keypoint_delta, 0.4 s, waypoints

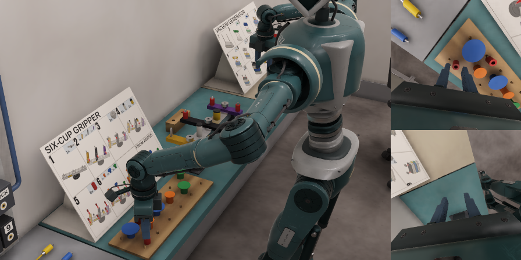R 260 855 1947, 1 100 0, 79 0 -61, 39. L -135 972 1131, 1 100 -1, -2 1 100, 28. Base. Camera 1027, 0 50 86, 100 0 0

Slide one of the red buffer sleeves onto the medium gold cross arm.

R500500500 L500519501500499500501499500
